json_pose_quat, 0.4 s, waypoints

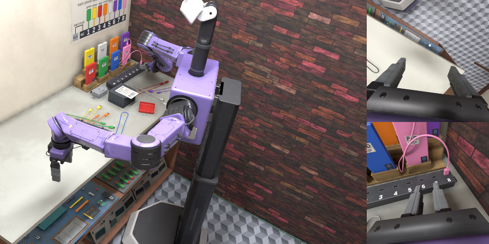R 398 -697 80, 72 -47 -51, -49 -86 11, 25. L 450 420 199, 0 0 -100, 0 100 0, 94. Base. Camera 32 1331 1215, 1 -80 -59, -97 -15 18
{"right": {"position": [0.398, -0.697, 0.080], "rotation": [0.172, 0.845, -0.195, 0.467], "gripper": 0.025}, "left": {"position": [0.450, 0.420, 0.199], "rotation": [0.001, 0.000, -1.000, -0.001], "gripper": 0.094}, "base": [0.000, 0.000, 0.000]}

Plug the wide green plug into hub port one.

{"right": {"position": [0.417, -0.530, 0.107], "rotation": [0.220, 0.927, -0.217, 0.210]}, "left": {"rotation": [0.000, 0.000, -1.000, 0.000]}}
